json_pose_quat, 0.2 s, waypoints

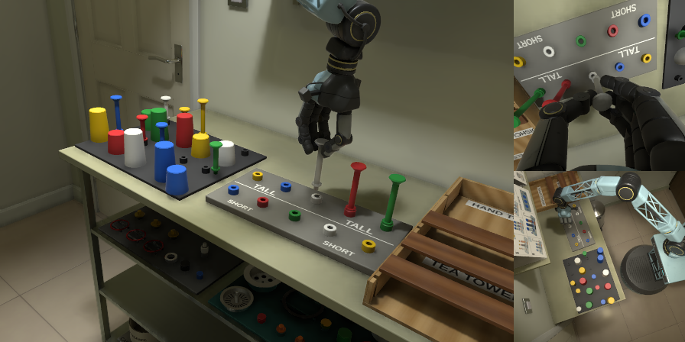R 760 -426 167, 2 12 -99, 19 97 13, 10, tips 0 -15 175, 30 10 176, 0 18 178, -30 10 176. Camera -3 -940 540, 66 61 -44, 70 -71 6
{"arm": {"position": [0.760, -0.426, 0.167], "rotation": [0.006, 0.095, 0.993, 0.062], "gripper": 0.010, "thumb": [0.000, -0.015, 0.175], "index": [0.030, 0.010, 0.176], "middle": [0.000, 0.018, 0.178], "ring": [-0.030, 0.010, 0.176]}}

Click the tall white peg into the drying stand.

{"arm": {"position": [0.759, -0.429, 0.166], "rotation": [0.007, 0.096, 0.994, 0.060], "gripper": 0.000, "thumb": [0.000, -0.014, 0.175], "index": [0.030, 0.012, 0.177], "middle": [0.000, 0.011, 0.176], "ring": [-0.030, 0.012, 0.177]}}
